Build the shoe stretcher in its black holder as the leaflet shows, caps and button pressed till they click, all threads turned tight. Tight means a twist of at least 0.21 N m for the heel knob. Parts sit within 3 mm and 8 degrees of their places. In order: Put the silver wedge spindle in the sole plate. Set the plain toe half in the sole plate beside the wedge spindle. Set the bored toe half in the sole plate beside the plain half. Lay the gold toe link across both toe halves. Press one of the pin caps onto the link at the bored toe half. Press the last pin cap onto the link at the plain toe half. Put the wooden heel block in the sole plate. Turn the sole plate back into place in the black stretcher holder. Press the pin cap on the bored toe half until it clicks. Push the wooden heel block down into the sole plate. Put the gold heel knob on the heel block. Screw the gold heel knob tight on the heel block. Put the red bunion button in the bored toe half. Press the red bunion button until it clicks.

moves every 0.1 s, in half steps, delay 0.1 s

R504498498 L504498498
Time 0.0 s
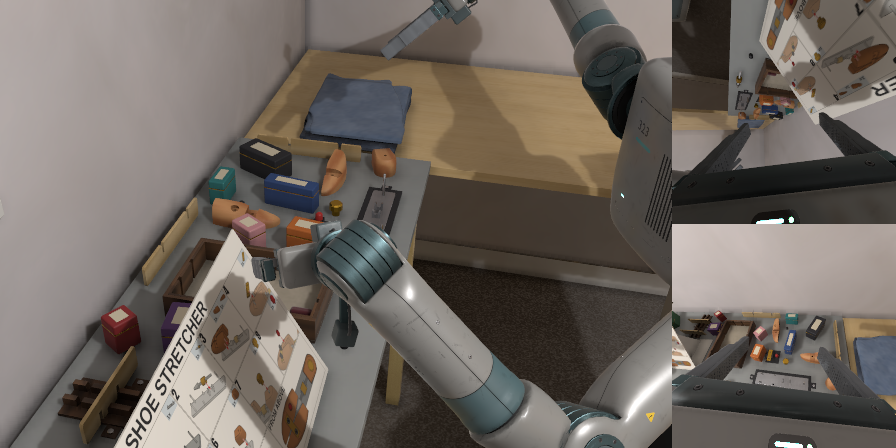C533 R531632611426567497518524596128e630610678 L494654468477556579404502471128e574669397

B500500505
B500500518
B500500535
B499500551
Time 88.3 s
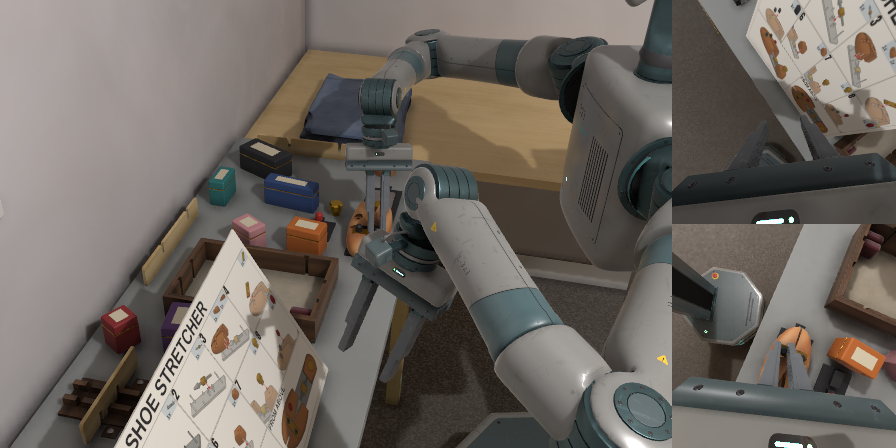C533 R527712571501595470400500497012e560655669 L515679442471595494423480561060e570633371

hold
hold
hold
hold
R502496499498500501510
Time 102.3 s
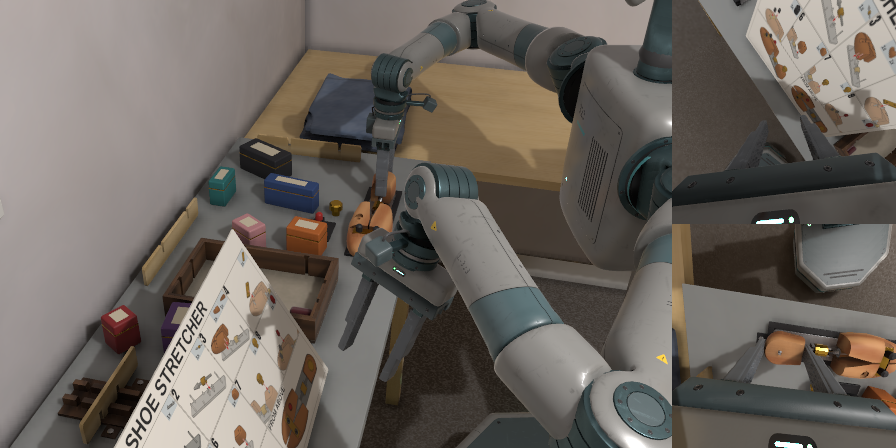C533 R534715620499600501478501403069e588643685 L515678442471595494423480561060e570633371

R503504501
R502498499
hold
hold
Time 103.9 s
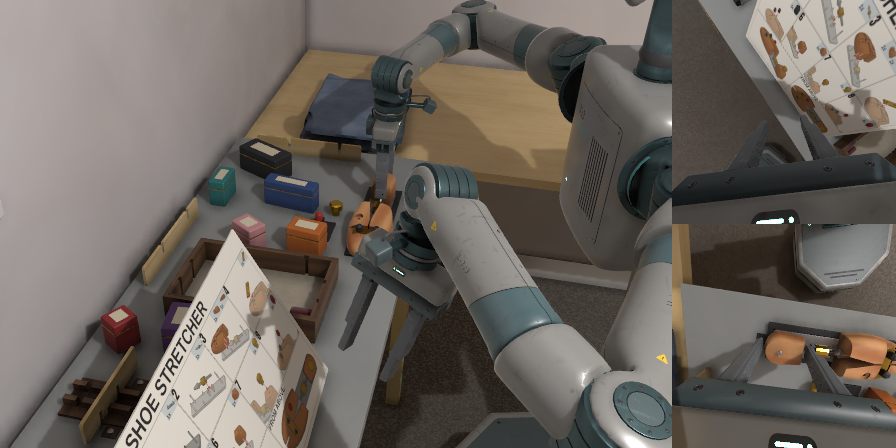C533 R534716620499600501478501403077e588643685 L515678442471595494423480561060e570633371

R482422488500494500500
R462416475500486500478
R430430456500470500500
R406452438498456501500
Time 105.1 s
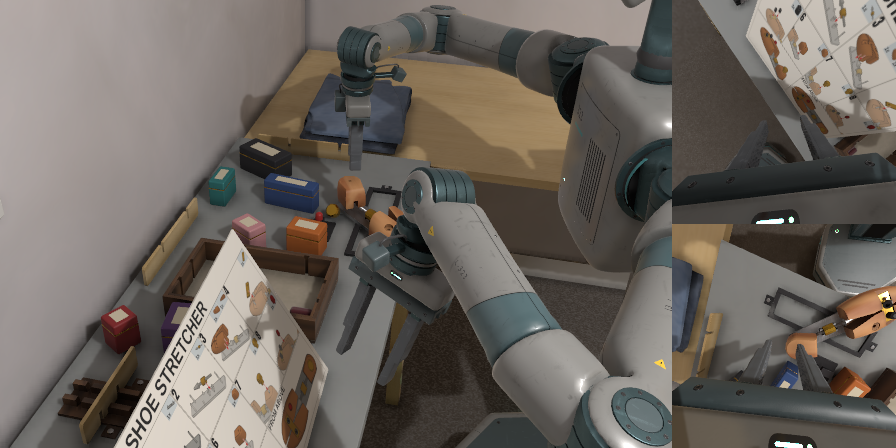C533 R518696615500599510503510401045e568643676 L515679441471595495423480561060e570633371

hold
R499500498
hold
R506496494500506500503
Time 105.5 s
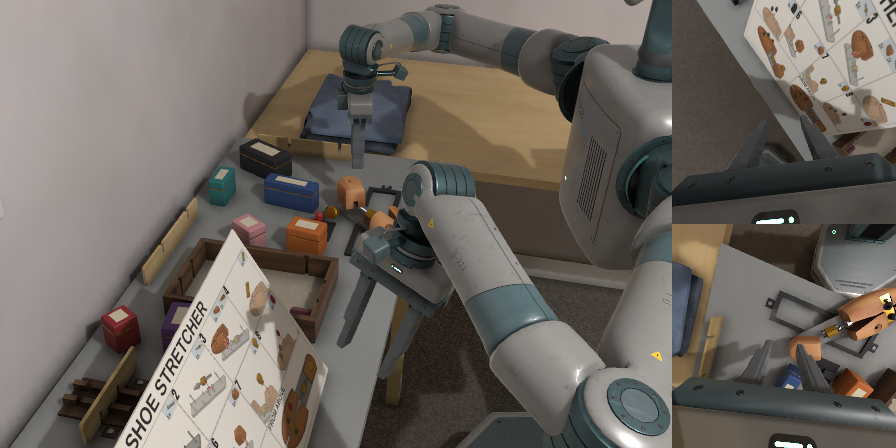C533 R518697617501600508502508400045e569643678 L515678444471595494424480561060e569633372

R508498487498518501500
R512500478497530502503
R512500471497540502500
R514500467496544501503
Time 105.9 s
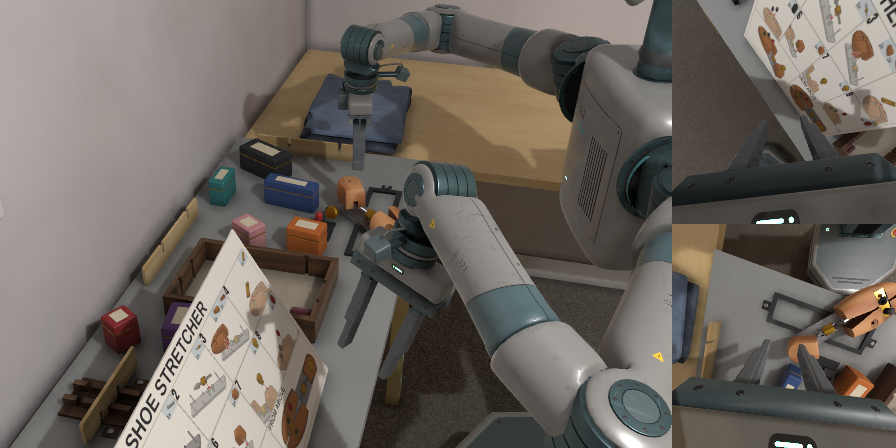C533 R519697616501600508493508401051e569643677 L515678443471595494424480561060e569633372

R514500467496546501500
R515500466494546502504
R515500466495546503500
R514500467495546503503
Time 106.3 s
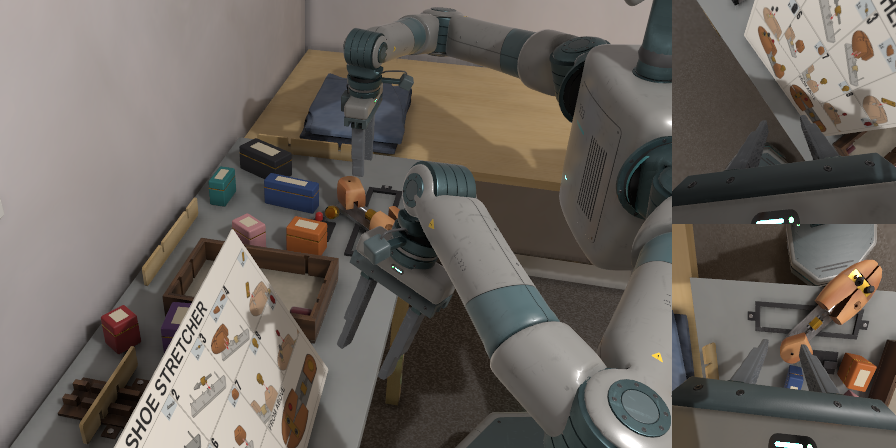C533 R521697610502600505467505406058e567645676 L515678443471595494424480561060e569633372

R514500467496546501500
R515500468496546501504
R515502468496546501500
R515502466496546501503
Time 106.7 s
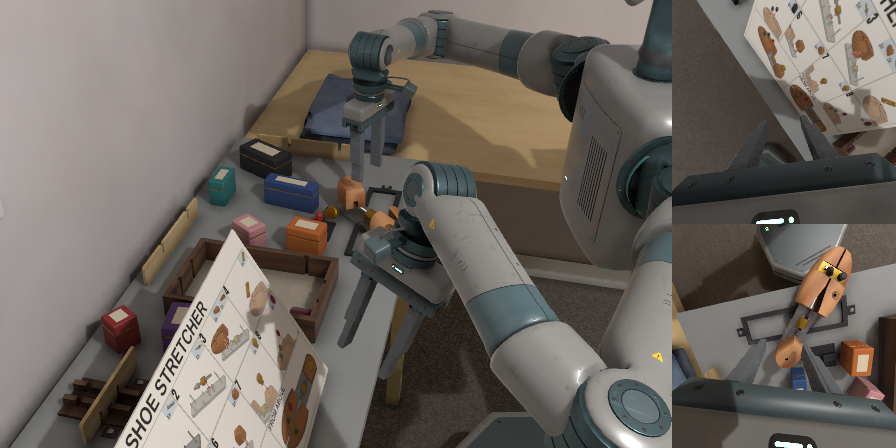C533 R523698604502600502442502419065e565646675 L515678443471595494424480561060e569633372

R515504466496546501500
R516504460497538502500e482506488
R520508451497524502500e474510479
R522510447e468514474
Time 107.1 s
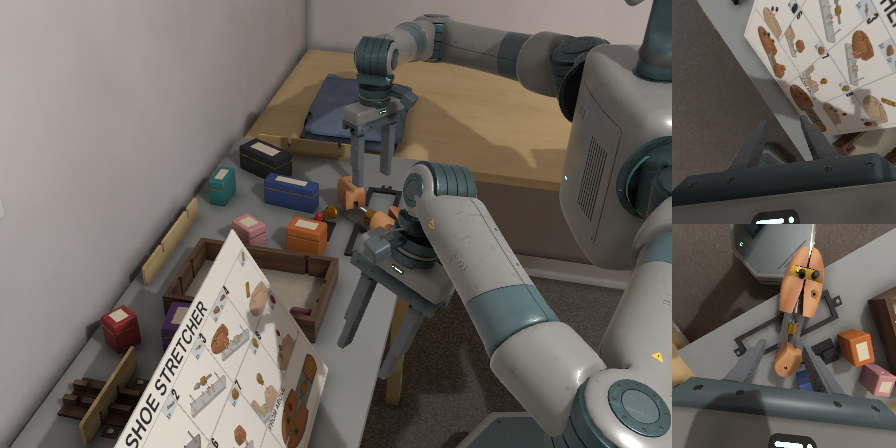C533 R526698598501600499422500437068e563647673 L515678443471595494424480561060e569633372

R521512452e468514474
R517508467
R509504482
hold
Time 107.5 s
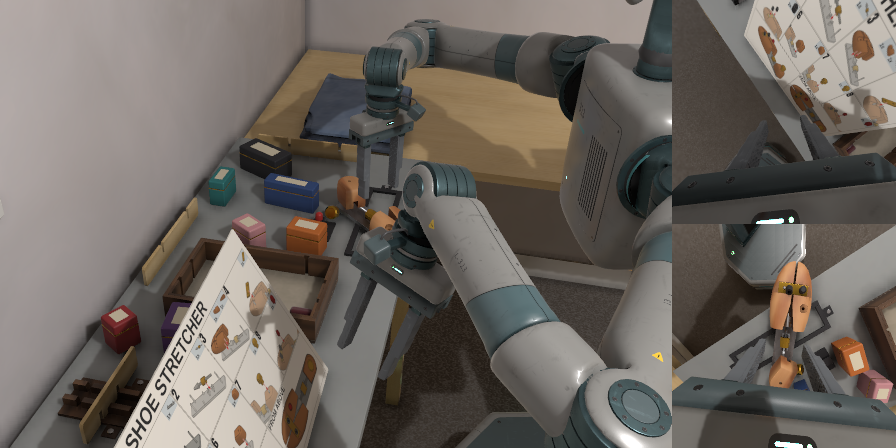C533 R529701590500600498420499441068e558649669 L515679443471595494424480561060e569633372

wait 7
R501498502
hold
hold
R503500501
hold
hold
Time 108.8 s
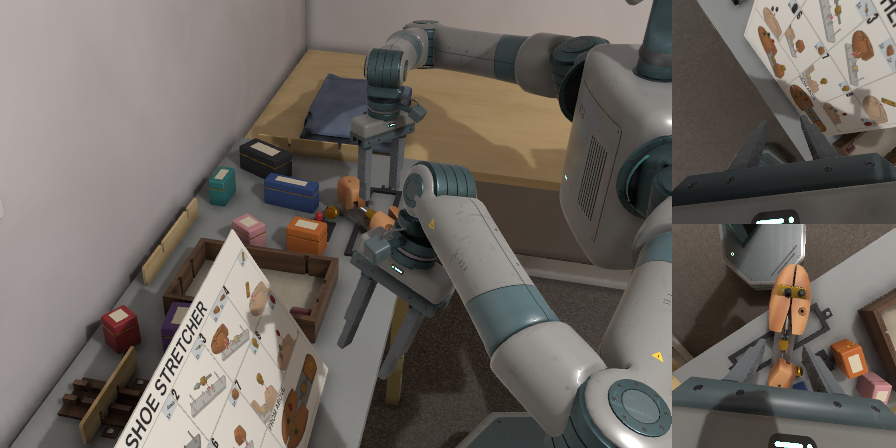C533 R529701589501600498420499440068e557649669 L515678443471595494424480561060e569633372

R504516495
R505536489503500501500
R507552488
R504558492
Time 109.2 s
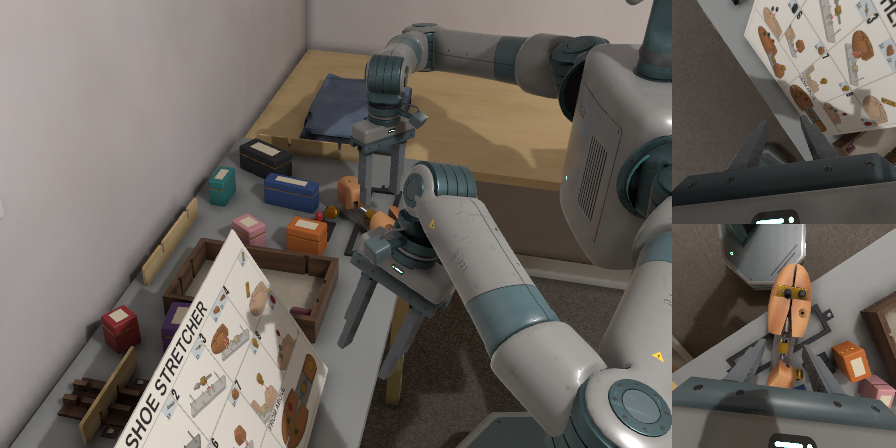C533 R530706588501600499420500440068e557652668 L515678443471595494424480561060e569633372

R502558496
R502556499
R502548499
R503540501
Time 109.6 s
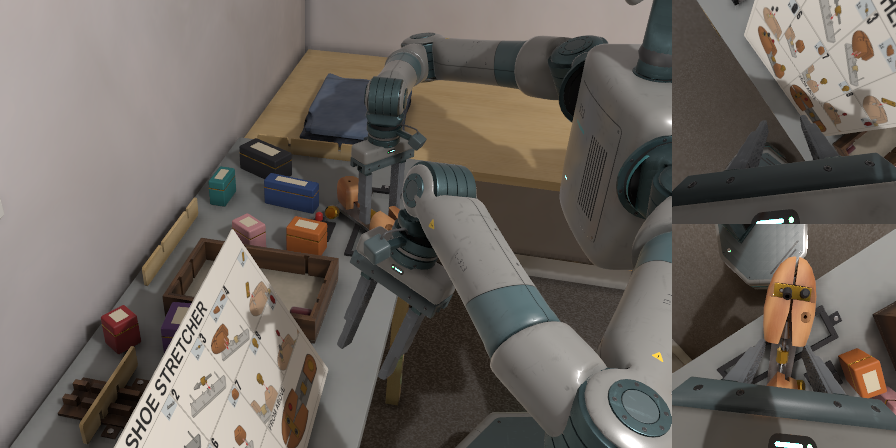C533 R530715588501600499420500440068e558657667 L515678443471595494424480561060e569633372

R502530499
R503522501
R502512499
hold
